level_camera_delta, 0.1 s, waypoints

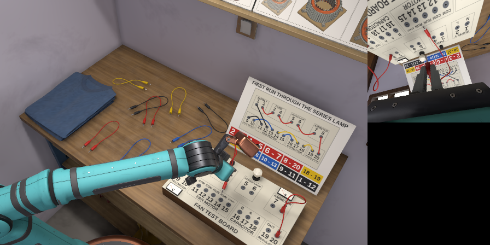R 134 930 625, 44 80 41, -67 -1 74, 10. Camera 1153, 0 75 66, 100 1 0

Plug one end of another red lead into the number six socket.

R552551497503502497490
